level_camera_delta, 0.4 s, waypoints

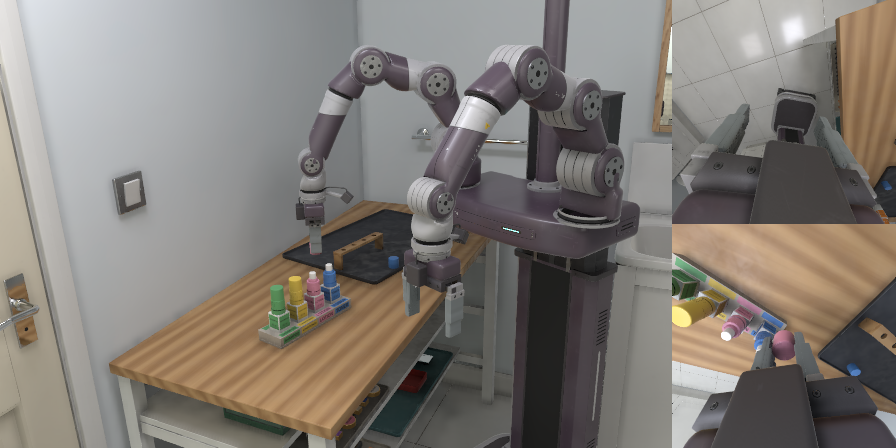R -82 577 1524, -1 100 2, -8 -2 100, 30. L 146 530 1006, 0 100 0, -58 0 82, 94. Base. Camera 742, -2 32 95, 100 5 0

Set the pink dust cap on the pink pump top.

R493497419498479500494 L500500500500500500500 B500500500
